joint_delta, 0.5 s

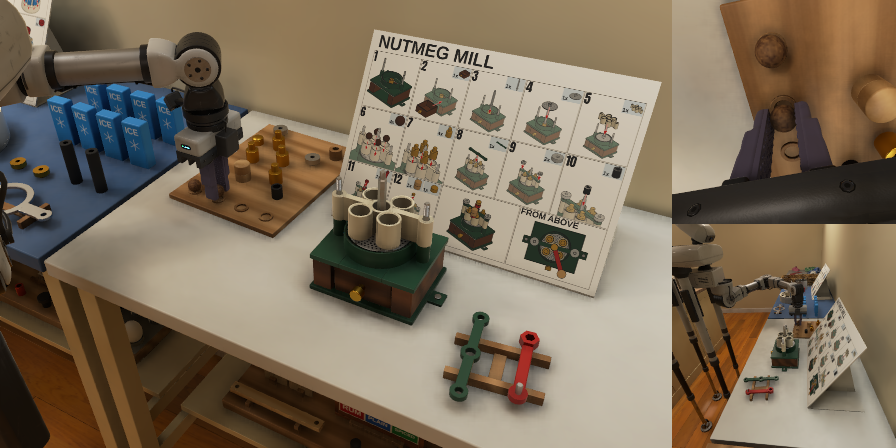R joints -51 94 88 114 85 90 37, 688 -49 34, 0 0 -100, 99 -17 0, 20. Torso joints 606. Base. Camera -114 -543 645, 75 27 -60, 33 -95 -1

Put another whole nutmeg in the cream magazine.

R580547431506429542404480
